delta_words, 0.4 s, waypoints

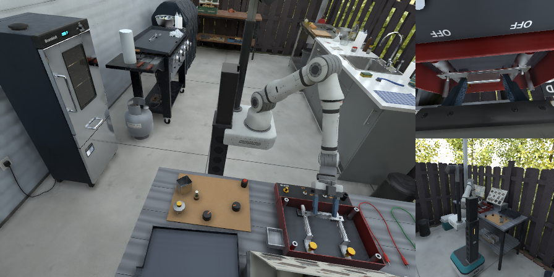R 538 775 509, -9 71 -70, 99 0 -12, 67. Base. Camera 1726, 4 63 78, 100 -7 0

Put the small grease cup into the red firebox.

R left 16 up 40 away 4 cw 1 close 40 B500500500
